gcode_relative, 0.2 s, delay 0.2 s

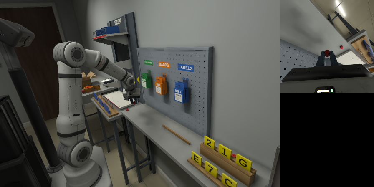R 455 321 117, 20 41 -89, -85 53 5, 17. Base. Camera 170 -624 543, 32 88 -35, 92 -38 -13

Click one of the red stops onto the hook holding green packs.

G91 G1 X14.8 Y6.6 Z48.3 A-1.8 B0.3 C-13.8 S0.0
